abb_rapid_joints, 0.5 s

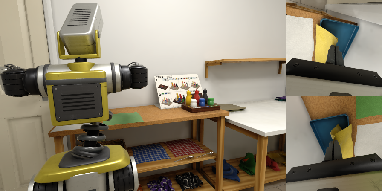R joints 96 17 -94 74 -98 74 -31, 584 -35 115, 34 10 -93, -94 0 -35, 2. L joints 97 35 -96 83 -95 70 -42, 586 159 113, 35 -11 -93, 94 0 35, 2. Torso joints 349. Base. Camera -627 -72 301, 96 -25 -15, -26 -97 -4
T_ROB_R: MoveAbsJ [95.6,16.5,-93.6,74.0,-98.4,73.8,-31.5], vmax, fine, tool0;
T_ROB_R: g_MoveTo 2.1;
T_ROB_L: MoveAbsJ [97.2,35.2,-96.2,82.5,-95.0,70.4,-42.2], vmax, fine, tool0;
T_ROB_L: g_MoveTo 1.9;
Set_torso [348.8];
Set_base [0.0,0.0,0.0];

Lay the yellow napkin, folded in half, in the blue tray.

T_ROB_R: MoveAbsJ [92.2,13.4,-94.9,65.7,-101.7,68.0,-35.5], vmax, fine, tool0;
T_ROB_R: g_MoveTo 0.0;
T_ROB_L: MoveAbsJ [93.5,31.3,-96.9,74.5,-98.1,64.9,-45.3], vmax, fine, tool0;
T_ROB_L: g_MoveTo 0.0;
Set_base [-0.1,0.0,0.0];
